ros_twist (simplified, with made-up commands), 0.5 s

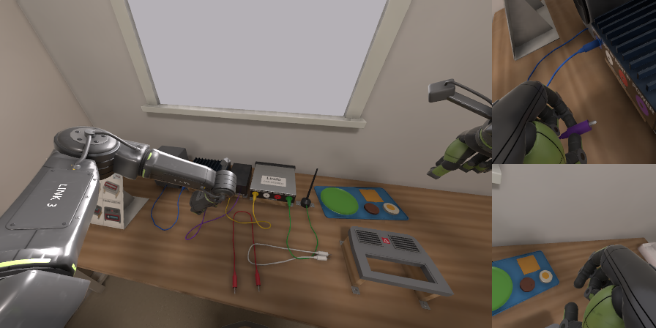R 462 -343 1034, 17 4 -99, 71 -70 9, 10, tips 17 29 107, 17 65 108, 6 43 74, -10 40 66, -22 39 59. L 469 237 754, 25 -4 -97, 7 -100 6, 1, tips 18 -35 106, 18 -57 109, 6 -46 62, -10 -43 55, -23 -42 50. Base. Head 11 38. Camera 106 16 1271, 77 15 -61, 19 -98 0

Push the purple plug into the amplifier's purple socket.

right_twist: {linear: {x: 0.001, y: 0.000, z: 0.000}, angular: {x: 0.00, y: 0.00, z: 0.00}}
right_gripper: {position: 0.010}
right_thumb: {thumb_x: 0.000, thumb_y: 0.000, thumb_z: 0.000}
right_index: {index_x: 0.000, index_y: 0.000, index_z: 0.000}
right_middle: {middle_x: 0.000, middle_y: 0.000, middle_z: 0.000}
right_ring: {ring_x: 0.000, ring_y: 0.000, ring_z: 0.000}
right_little: {little_x: 0.000, little_y: 0.000, little_z: 0.000}
left_twist: {linear: {x: 0.082, y: -0.002, z: 0.001}, angular: {x: -0.01, y: 0.13, z: 0.07}}
left_gripper: {position: 0.000}
left_thumb: {thumb_x: 0.000, thumb_y: 0.004, thumb_z: 0.002}
left_index: {index_x: 0.000, index_y: -0.002, index_z: 0.002}
left_middle: {middle_x: 0.000, middle_y: 0.000, middle_z: 0.002}
left_ring: {ring_x: 0.000, ring_y: 0.000, ring_z: 0.000}
left_little: {little_x: 0.000, little_y: 0.000, little_z: 0.000}
cmd_vel: {linear: {x: 0.000, y: 0.000}, angular: {z: 0.000}}
head: {pan: 0.00, tilt: 0.00}
